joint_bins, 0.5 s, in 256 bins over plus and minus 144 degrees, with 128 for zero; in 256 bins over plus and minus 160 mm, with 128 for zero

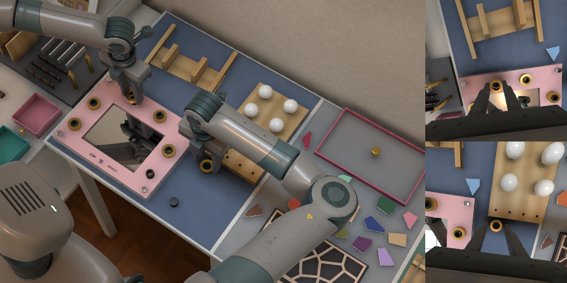R joints 78 23 -84 110 80 -94 90, 532 -43 817, 0 0 -100, -8 -100 0, 48. L joints 103 41 -114 106 95 -73 58, 592 226 840, 0 1 -100, -7 -100 -1, 35. Torso joints 621. Base. Camera -43 -431 2226, 40 25 -88, 51 -86 -2

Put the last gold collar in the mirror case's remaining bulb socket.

126 128 127 128 126 129 128 96 128 128 128 128 128 128 128 60 128 128 128 128
